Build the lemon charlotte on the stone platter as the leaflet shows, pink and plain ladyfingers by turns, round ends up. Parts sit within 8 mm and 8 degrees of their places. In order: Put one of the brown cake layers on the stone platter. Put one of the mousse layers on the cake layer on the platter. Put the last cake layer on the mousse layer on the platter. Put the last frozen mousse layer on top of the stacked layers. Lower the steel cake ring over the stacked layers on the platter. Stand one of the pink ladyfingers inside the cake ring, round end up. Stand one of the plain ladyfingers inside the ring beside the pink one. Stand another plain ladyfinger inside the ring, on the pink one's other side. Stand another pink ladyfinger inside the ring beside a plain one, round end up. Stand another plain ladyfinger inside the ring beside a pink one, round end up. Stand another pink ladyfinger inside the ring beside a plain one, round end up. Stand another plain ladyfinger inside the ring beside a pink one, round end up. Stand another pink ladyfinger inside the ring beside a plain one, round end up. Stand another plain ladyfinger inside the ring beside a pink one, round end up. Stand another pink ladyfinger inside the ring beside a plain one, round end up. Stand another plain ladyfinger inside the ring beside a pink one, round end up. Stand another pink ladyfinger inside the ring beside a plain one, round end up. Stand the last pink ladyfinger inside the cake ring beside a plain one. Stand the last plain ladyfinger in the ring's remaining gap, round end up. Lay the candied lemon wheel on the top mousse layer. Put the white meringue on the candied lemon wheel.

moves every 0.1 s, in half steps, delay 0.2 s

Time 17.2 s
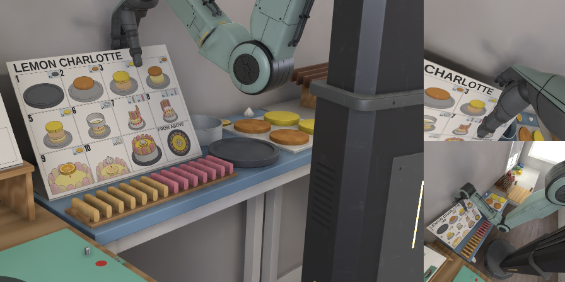C519 R455563578500600500454500589115t519487648i527625649m505626650r484626645e528554509

hold
R504494502
R512486503
R529468509508500501500
R550448521520502504500
R574450537529512507500
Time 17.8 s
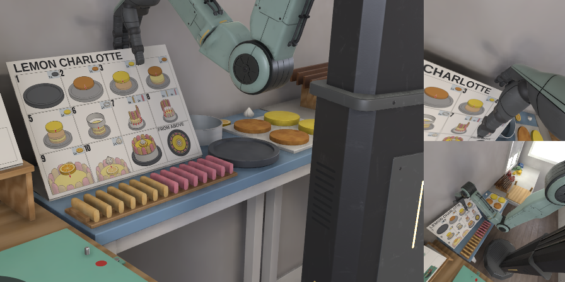C519 R457561579500600501454499589115t519487648i527625649m505626650r484626645e528554510

R593468554531524509500
R600502561521530508500
R594538563509532507500
R584568562498532504500
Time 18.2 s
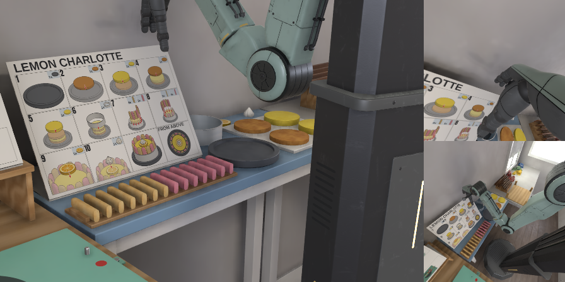C519 R474552589495598521465479591115t519487648i527625649m505626650r484626645e536557505

R575586555488528499500
R571596550480524498500
R567602546476524498500
R558592539478522498500
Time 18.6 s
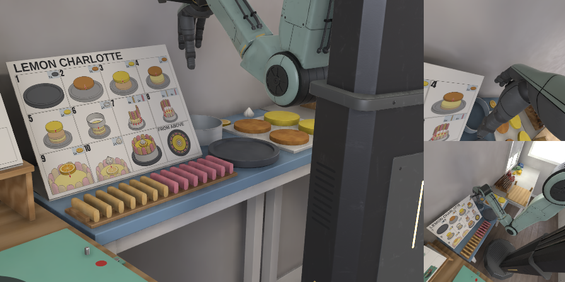C519 R492567601497599517486483598115t519487648i527625649m505626650r484626645e544558501

R547578530482516498500
R530550517488510497500
R513522507
hold
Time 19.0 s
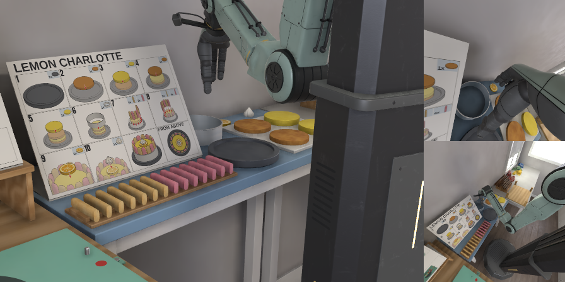C519 R503586608499600501500499600115t519487648i527625649m505626650r484626645e544558504

hold
hold
R500500498
R502500496 B502500500
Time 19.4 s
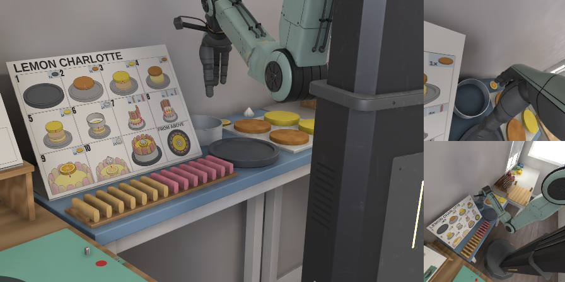C519 R504587608500600500501500600115t519487648i527625649m505626650r484626645e544558505

R505500491 B505500500
R507500487 B507500500
R509500485 B509500500
R510500481 B511500500
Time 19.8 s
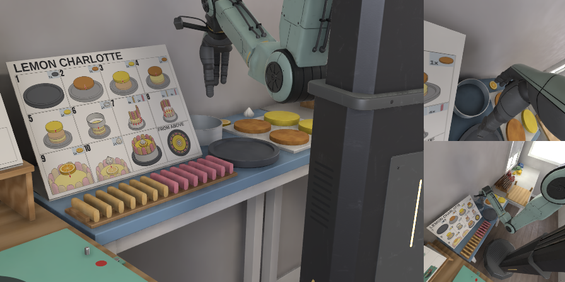C519 R504587608500600500501500600115t519487648i527625649m505626650r484626645e544558505

R512502479 B513500500
R512500477 B514500500
R514500475 B514500500
R514502473 B515500500
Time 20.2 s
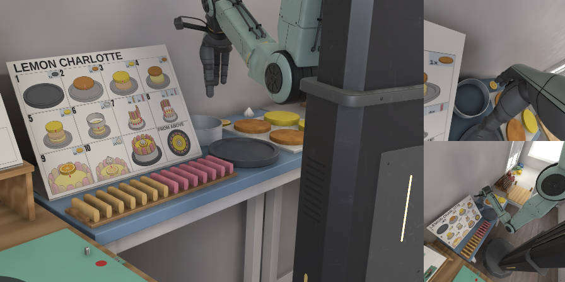C519 R504587608500600500501500600115t519487648i527625649m505626650r484626645e544558505

R516500472 B516500500
R514500473 B515500500
R514500475 B514500500
R514500475 B514500500
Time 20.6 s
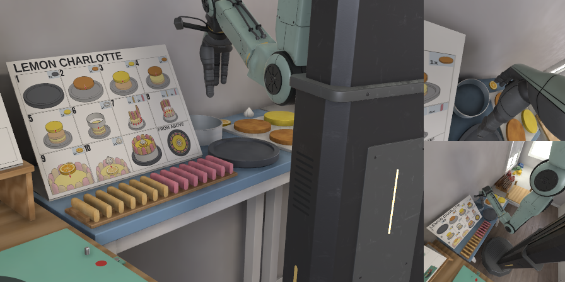C519 R505587608500600500501500600115t519487648i527625649m505626650r484626645e544559505

R512500477 B513500500
R510500481 B512500500
R508500483 B510500500
R507500485 B507500500
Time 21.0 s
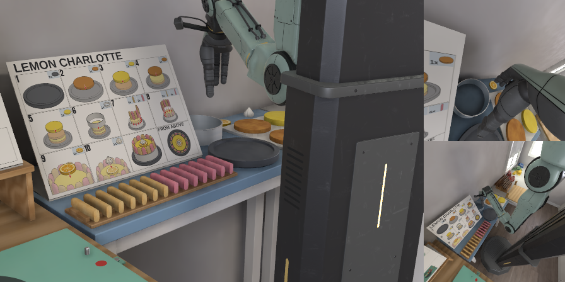C519 R504587608500600500501500600115t519487648i527625649m505626650r484626645e544559505

R505500489 B505500500
hold
R502500500
B500500501
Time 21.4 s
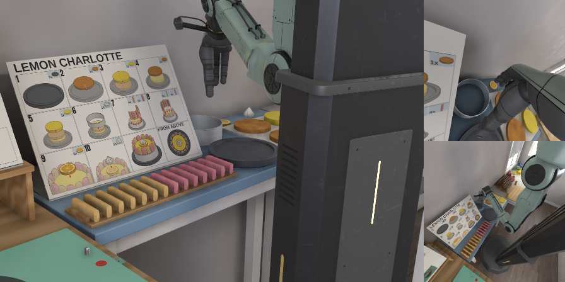C519 R504587608500600500501500600115t519487648i527625649m505626650r484626645e544559505

R500500502 B500500502
R500500502500502500500 B500500503
R502500502 B500500504
R504500502 B500500504
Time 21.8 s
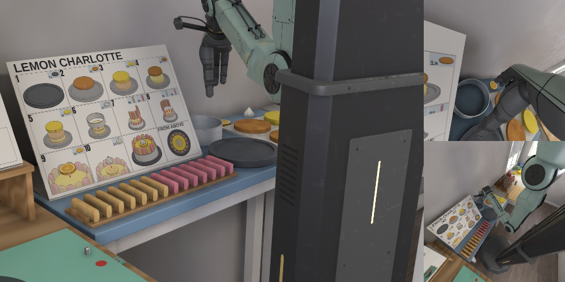C519 R504587608500600500501500600115t519487648i527625649m505626650r484626645e543559505

R506500501 B500500505
R508500503500502500500 B500500506
R508500503 B500500507
R508500503500502500500 B500500508
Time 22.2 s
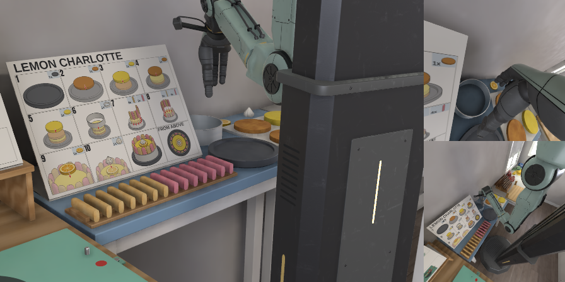C519 R504587608500600500500500600115t519487648i527625649m505626650r484626645e543559505

R511500505500504500500 B500500509
R513500505 B500500509
R514500505500504500500 B500500510
R515498507500504500500 B500500511
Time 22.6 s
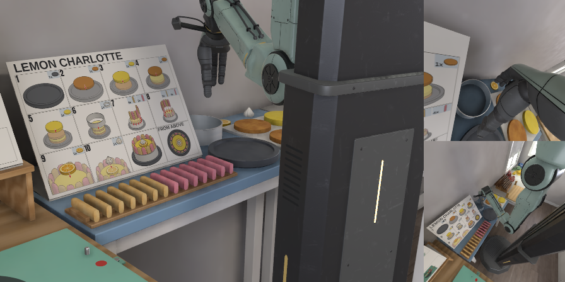C519 R503587608500600500500500600115t519487648i527625649m505626650r484626645e543559505

R515500507500504500500 B500500512
R517500506500504500500 B500500513
R519500508500504500500 B500500513
R521500508500506500500 B500500514
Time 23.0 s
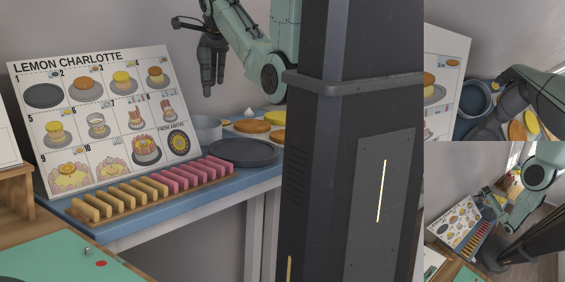C519 R502587608500600500500500600115t519487648i527625649m505626650r484626645e542559505

R521500508500506500500 B500500515
R523500510500506500500 B500500516
R523500510500506498500 B500500516
R525500510500506498500 B500500516
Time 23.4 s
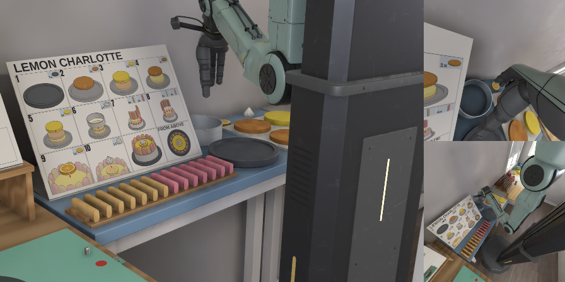C519 R502587607499600500499500600115t519487648i527625649m505626650r484626645e541559504

R527500512502506500500 B500500517
R525498512502506500500 B500500518
R527500512500506500500 B500500519
R527500512500508500500 B500500520
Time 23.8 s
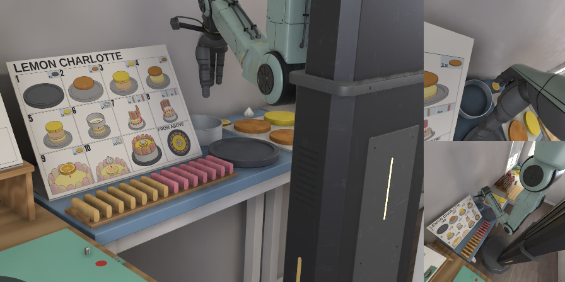C519 R502587607500600500499500600115t519487648i527625649m505626650r484626645e540559504

R529500511500508498500 B500500520
R531498513500508498500 B500500520
R534500515500508500500 B500500521
R534500515500508500500 B500500522
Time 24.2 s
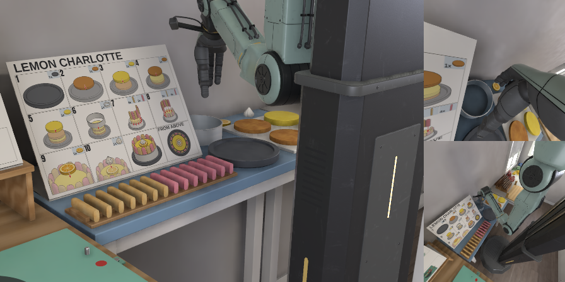C519 R501587607500600500498500600115t519487648i527625649m505626650r484626645e539559503

R533500513500508500500 B500500522
R533500513502510500500 B500500522
R534500515502510498500 B500500522
R536500515500508498500 B500500523
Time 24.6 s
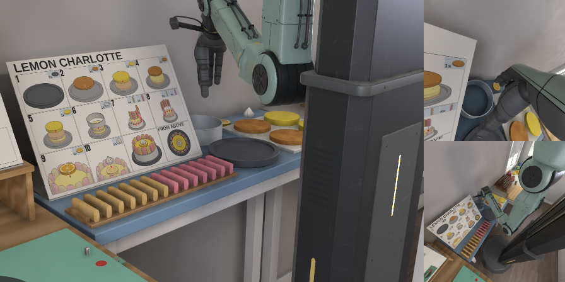C519 R501587607499600500498500600115t519487648i527625649m505626650r484626645e538559503

R536498515500508500500 B500500523
R536500515500510500500 B500500524
R538500517500510500500 B500500524
R538500517500510498500 B500500524
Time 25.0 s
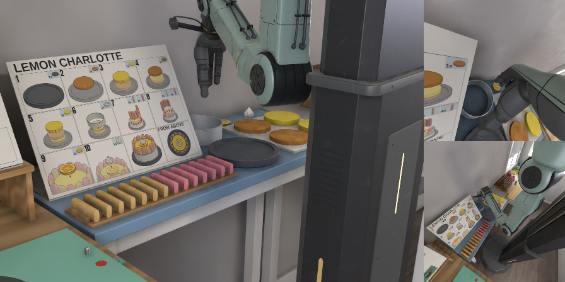C519 R500587607499600500498500600115t519487648i527625649m505626650r484626645e537559502

R538500517502510498500 B500500524
R538500517502510500500 B500500525
R540500514500510500500 B500500525
R540500516500510498500 B500500525
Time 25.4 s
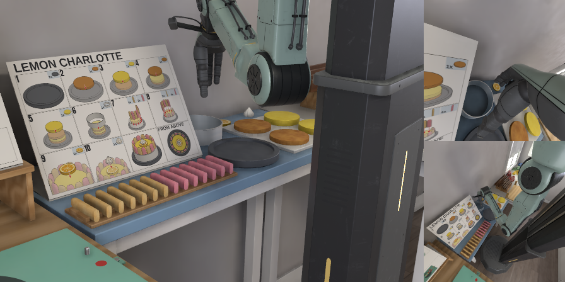C519 R500587607500600500498500600115t519487648i527625649m505626650r484626645e535559502

R540500516500510498500 B500500525
R540500516500510500500 B500500525
R540500516500510500500 B500500525
R540500516500510498500 B500500525
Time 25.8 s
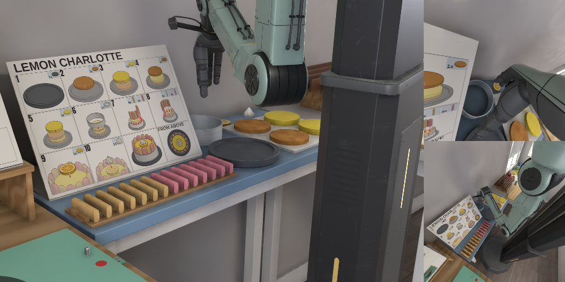C519 R500587607500600500498500600115t519487648i527625649m505626650r484626645e534559501

R540500516502510498500 B500500525
R540498518502510500500 B500500525
R540498518500510500500 B500500525
R540500516500510500500 B500500525
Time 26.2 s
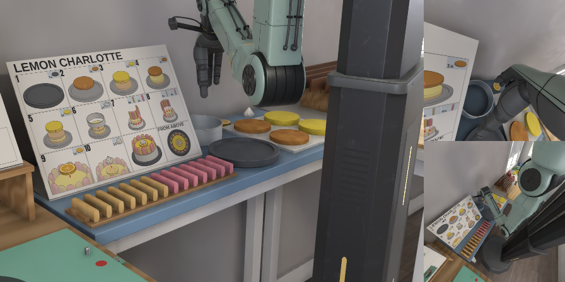C519 R500587607500600500498500600115t519487648i527625649m505626650r484626645e533559501

R540500516500510498500 B500500525
R540500516500510498500 B500500524
R540500516502510500500 B500500524
R540500516502510500500 B500500524
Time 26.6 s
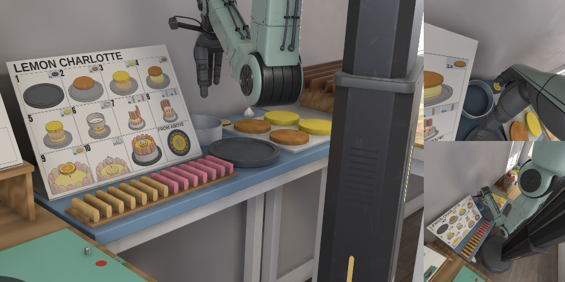C519 R500587607500600500497500600115t519487648i527625649m505626650r484626645e532559500

R540500516500510498500 B500500524
R540500516500510498500 B500500523
R538500515500510500500 B500500523
R536500515500510500500 B500500523
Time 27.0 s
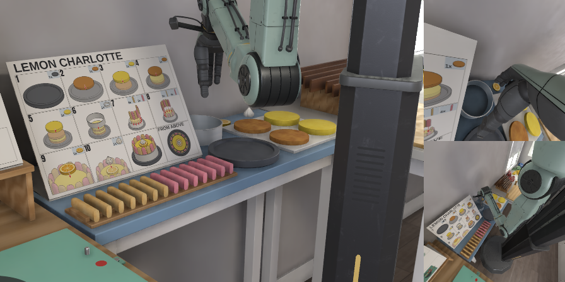C519 R501587607500600500498500600115t519487648i527625649m505626650r484626645e531559500

R536500515500510498500 B500500523
R538500517500510498500 B500500522
R536498517502508500500 B500500521
R536498515502508500500 B500500521
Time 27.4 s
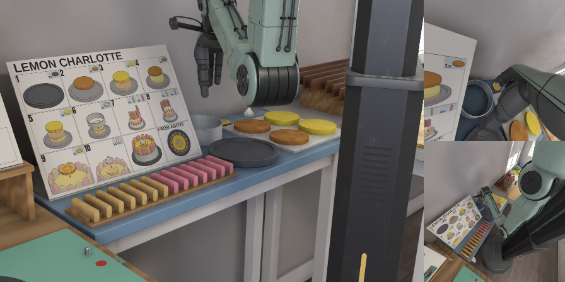C519 R501587607500600499498501600115t519487648i527625649m505626650r484626645e530559500

R535500513500510500500 B500500521
R533500513500508498500 B500500520
R533500513500508498500 B500500519
R531500513500508500500 B500500519
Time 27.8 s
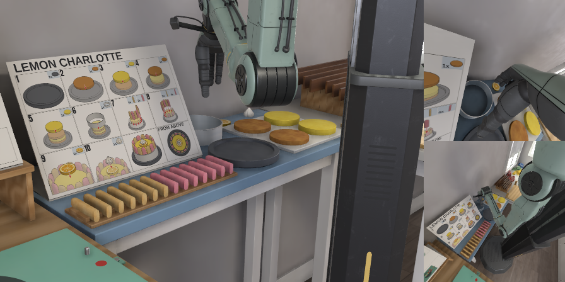C519 R501587607499600500499500600115t519487648i527625649m505626650r484626645e530559500

R531500513500508500500 B500500518
R531500513500508500500 B500500517
R529500511500508500500 B500500517
R527500512500508498500 B500500517
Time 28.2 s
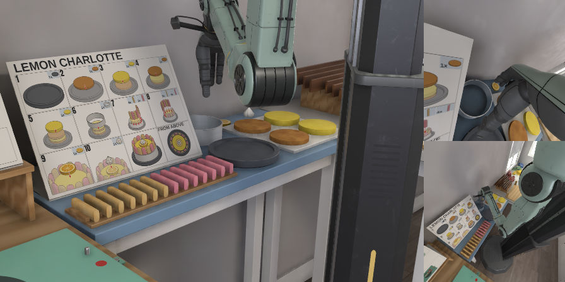C519 R502587607500600500499500600115t519487648i527625649m505626650r484626645e529559500

R525500512502506498500 B500500516
R525500512502506500500 B500500514
R527500510500506500500 B500500514
R525498510500506500500 B500500513
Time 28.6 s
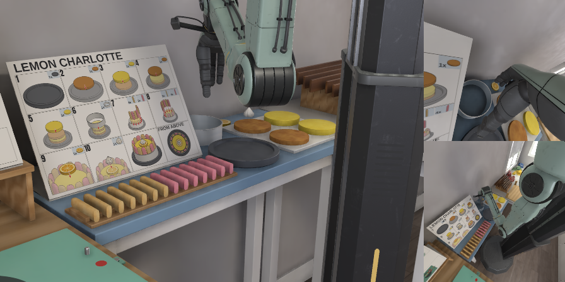C519 R502587608500600500499500600115t519487648i527625649m505626650r484626645e529559500

R523500508500506500500 B500500513
R521500508500506498500 B500500512
R521500508500506498500 B500500511
R519500508500506500500 B500500510
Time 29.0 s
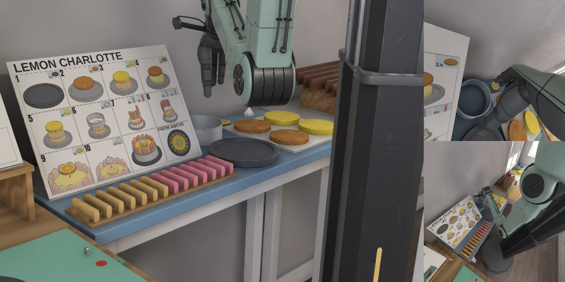C519 R503587608499600500500500600115t519487648i527625649m505626650r484626645e529559500

R517500506500504500500 B500500510
R517500506500504500500 B500500509
R517500506500504500500 B500500508
R514500505 B500500507
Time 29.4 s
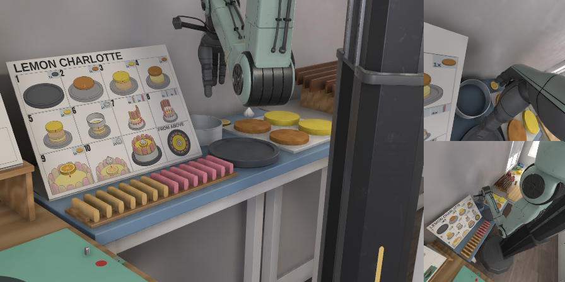C519 R503587608500600500500500600115t519487648i527625649m505626650r484626645e528559500

R513500505500504500500 B500500506
R513500505 B500500505
R511500505 B500500504
R508500503500502498500 B500500503
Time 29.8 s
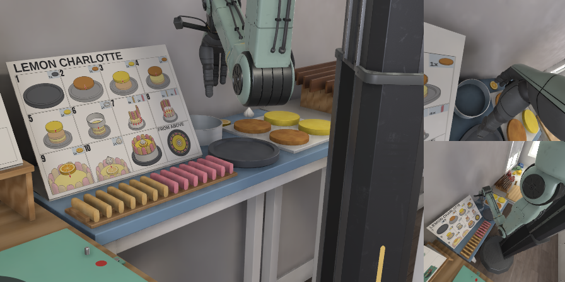C519 R504587608499600500501500600115t519487648i527625649m505626650r484626645e528559500

R506500501 B500500503
R504498502502502500500
hold
R494500499500498500500
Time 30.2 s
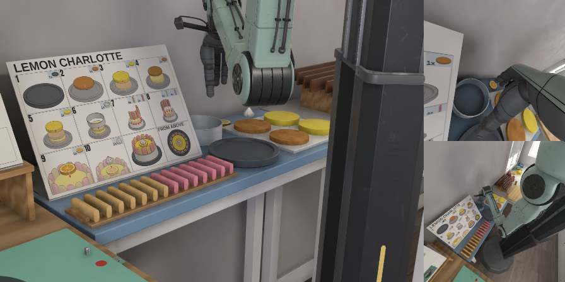C519 R505587609500600500501500600115t519487648i527625649m505626650r484626645e528559500

R492500497 B498500500
R490500499 B497500500
R490500499 B495500500
R488500499 B493500499
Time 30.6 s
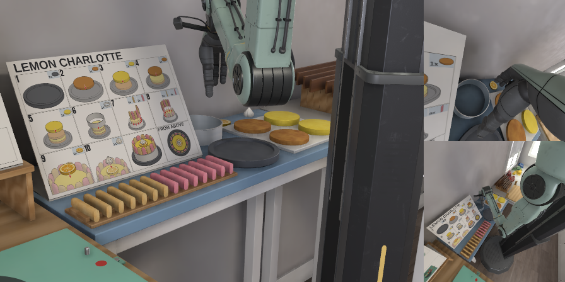C519 R504587608500600500501500600115t519487648i527625649m505626650r484626645e528559500

R486500499 B492500499
R484500499 B491500500
R478500500 B490500500
R476498500 B488500500
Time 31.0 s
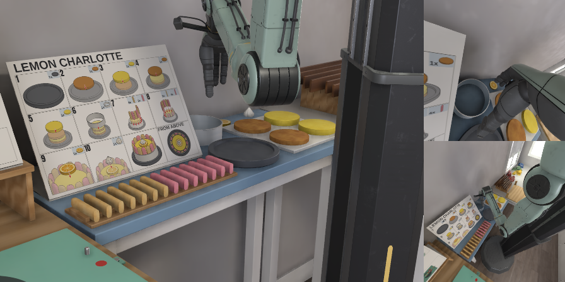C519 R504587608500600500501500600115t519487648i527625649m505626650r484626645e531559500

R474498500 B487500500
R474500500 B486500500
R472500501 B485500500
R470500499 B485500500
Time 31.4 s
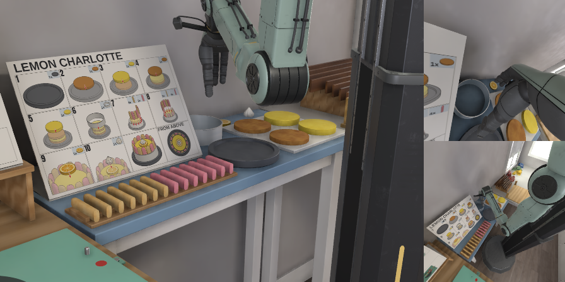C519 R504587608500600500501500600115t519487648i527625649m505626650r484626645e535558502

R470500499 B485500500
R468500499 B484500500
R466500499 B483500500
R468500499 B483500500
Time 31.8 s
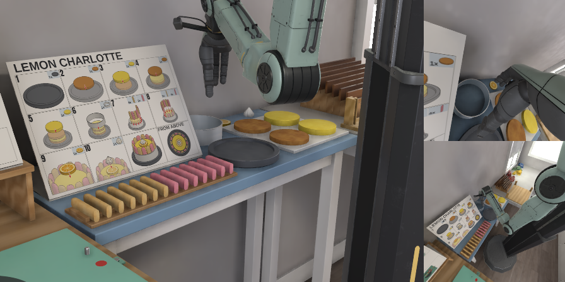C519 R504587608500600500501500600115t519487648i527625649m505626650r484626645e540558504

R470500499 B484500499
R470500501 B484500499
R468500501 B484500500
R470500499 B485500500
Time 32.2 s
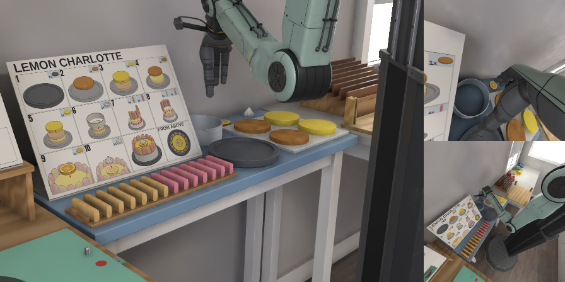C519 R504587608500600500501500600115t519487648i527625649m505626650r484626645e545558506

R472498499 B486500500
R474498500 B487500500
R474500500 B487500500
R476500500 B488500500
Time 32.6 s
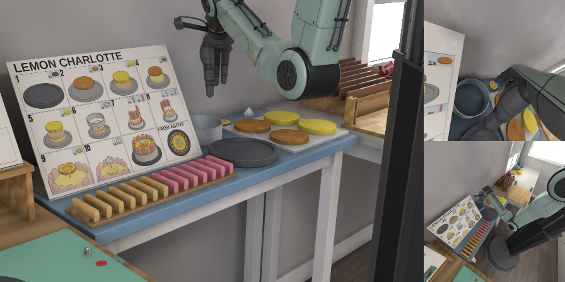C519 R505587609500600500501500600115t519487648i527625649m505626650r484626645e550557508

R480500500 B490500500
R484500499 B491500500
R484500499 B492500500
R488500499 B494500500
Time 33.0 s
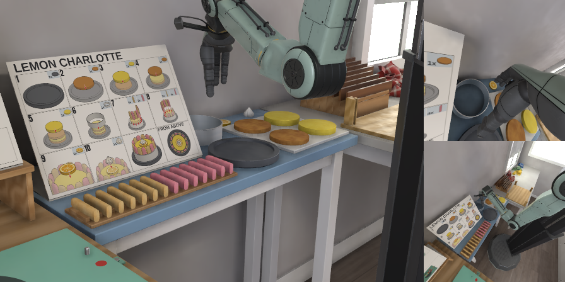C519 R505587609500600500501500600115t519487648i527625649m505626650r484626645e553557510

R492500499 B496500500
R494500499 B497500500
R496500500
R498500500
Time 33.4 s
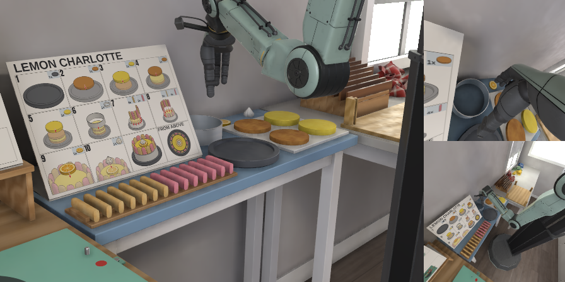C519 R505587609500600500501500600115t519487648i527625649m505626650r484626645e555557511

hold
hold
hold
B496500500
B486500500
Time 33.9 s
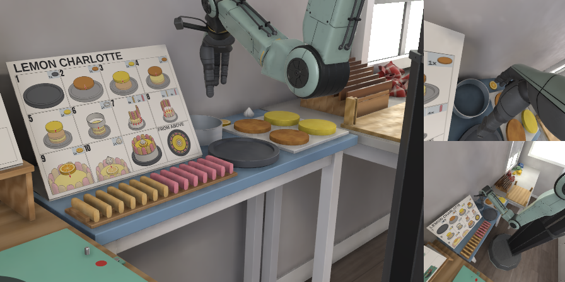C519 R505587609500600500501500600115t519487648i527625649m505626650r484626645e555556511

B474500500
B464500500
B455500500
B449500500
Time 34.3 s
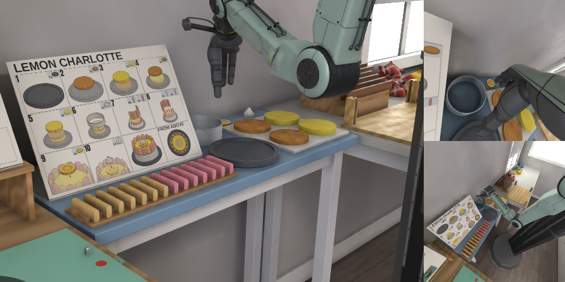C519 R512587609501600500501500600115t519487648i527625649m505626650r484626645e561556511

B445500500
B444500500
B447500500
B452500500
